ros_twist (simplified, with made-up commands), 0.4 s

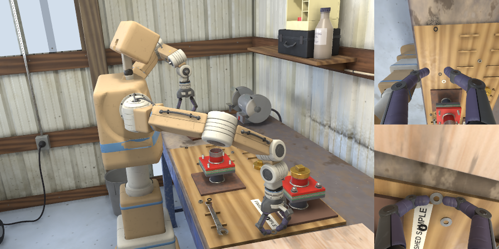R 430 -461 13, 0 0 -100, -99 -17 0, 21, tips 0 -20 130, 0 18 130. L 300 295 242, 0 0 -100, 100 0 0, 27, tips 0 22 146, 0 -21 147. Base. Camera -5 -1338 740, 17 93 -32, 98 -20 -7

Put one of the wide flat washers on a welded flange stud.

right_twist: {linear: {x: 0.000, y: 0.001, z: 0.002}, angular: {x: 0.00, y: 0.00, z: 0.00}}
right_gripper: {position: 0.017}
right_thumb: {thumb_x: 0.000, thumb_y: 0.004, thumb_z: -0.002}
right_index: {index_x: 0.000, index_y: -0.007, index_z: -0.005}
left_twist: {linear: {x: 0.000, y: 0.000, z: 0.000}, angular: {x: 0.00, y: 0.00, z: 0.00}}
left_gripper: {position: 0.027}
left_thumb: {thumb_x: 0.000, thumb_y: 0.000, thumb_z: 0.000}
left_index: {index_x: 0.000, index_y: 0.000, index_z: 0.000}
cmd_vel: {linear: {x: 0.000, y: 0.000}, angular: {z: 0.000}}
